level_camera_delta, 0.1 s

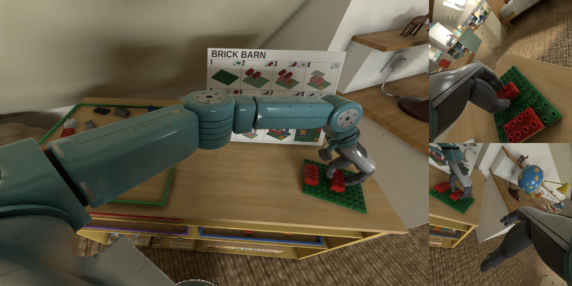R 455 258 -19, 0 100 0, 53 0 85, 96, tips 15 -12 123, 21 106 124, 4 106 125. L 357 422 233, 0 100 0, -93 0 37, 25, tips 14 -27 124, 20 -67 125, 3 -68 125. Base. Head 32 49. Camera 456, 0 76 66, 100 0 0

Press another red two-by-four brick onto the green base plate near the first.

L497502501499499499485t503468487i499523492m501512496
